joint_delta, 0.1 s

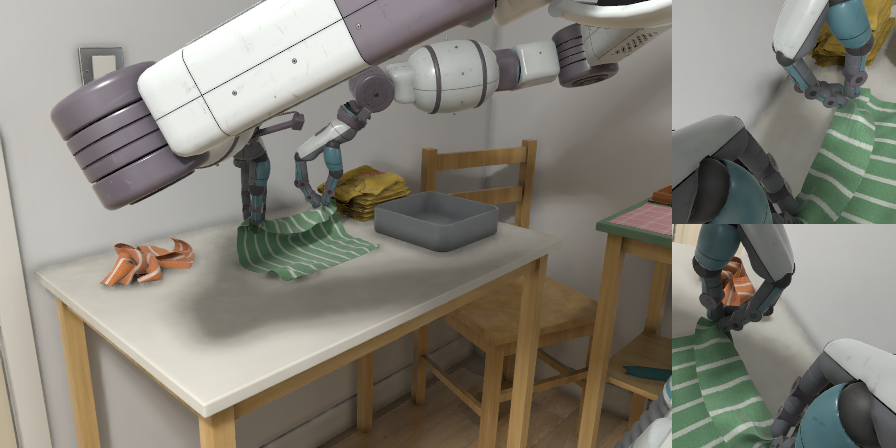R joints 73 52 -75 102 55 -53 24, 704 -191 97, -6 -4 -100, 86 50 -7, 0, tips 22 51 152, 29 70 154, 5 68 153. L joints 74 31 -74 94 53 -59 19, 722 -19 98, -5 5 -100, -73 68 7, 0, tips 21 -52 151, 29 -69 154, 6 -67 152. Torso joints 526. Camera -117 753 439, 61 -73 -30, -77 -64 0

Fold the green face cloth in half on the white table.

R493506499503500514490500t501511496i500491497m500499499 L489506501515480502522500t502489496i500510497m500501500
